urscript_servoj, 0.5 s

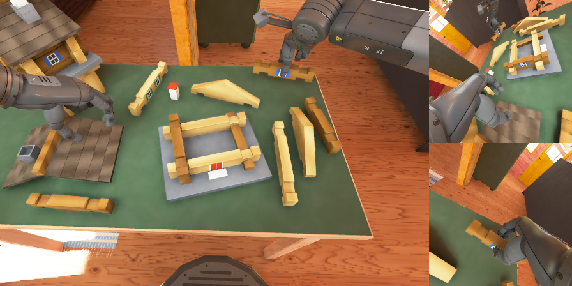R joints 107 33 -100 81 -117 68 -113, 672 -183 74, 0 0 -100, 98 -21 0, 18, tips 16 31 124, 24 64 125, 7 64 125, -10 41 58, -21 40 53. L joints 130 80 -111 127 99 -57 0, 419 257 119, 0 0 -100, -70 71 0, 48, tips 15 -16 124, 24 -78 125, 7 -78 125, -9 -40 66, -21 -39 59. Torso joints 171. Base. Camera 162 3 458, 55 1 -83, 2 -100 0
servoj([1.8740, 0.5735, -1.7377, 1.4116, -2.0439, 1.1883, -1.9679]) # right
rq_move(208) # right
set_thumb([0.016, 0.031, 0.124]) # right
set_index([0.024, 0.064, 0.125]) # right
set_middle([0.007, 0.064, 0.125]) # right
set_ring([-0.010, 0.041, 0.058]) # right
set_little([-0.021, 0.040, 0.053]) # right
servoj([2.2708, 1.4018, -1.9349, 2.2080, 1.7217, -0.9937, 0.0085]) # left
rq_move(128) # left
set_thumb([0.015, -0.016, 0.124]) # left
set_index([0.024, -0.078, 0.125]) # left
set_middle([0.007, -0.078, 0.125]) # left
set_ring([-0.009, -0.040, 0.066]) # left
set_little([-0.021, -0.039, 0.059]) # left
set_torso([0.171])
set_base([0.000, 0.000, 0.0000])

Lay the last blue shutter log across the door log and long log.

servoj([1.9255, 0.4868, -1.7378, 1.6177, -2.0583, 1.5678, -1.4255]) # right
rq_move(247) # right
set_thumb([0.017, 0.048, 0.119]) # right
set_index([0.022, 0.055, 0.122]) # right
set_middle([0.005, 0.055, 0.121]) # right
set_ring([-0.011, 0.044, 0.055]) # right
set_little([-0.022, 0.042, 0.051]) # right
servoj([2.2703, 1.4009, -1.9351, 2.2071, 1.7215, -0.9933, 0.0086]) # left
rq_move(129) # left
set_ring([-0.009, -0.040, 0.065]) # left
set_base([0.000, 0.000, -0.0001])
